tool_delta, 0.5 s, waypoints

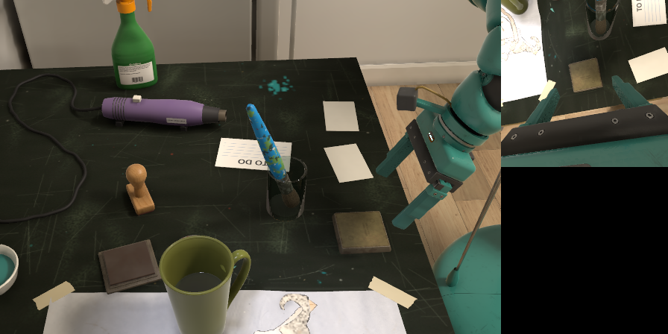R 208 623 619, -50 87 -3, -7 0 100, 94. Camera 1457, 0 68 73, 100 0 0

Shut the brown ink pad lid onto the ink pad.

R499500578500500500500
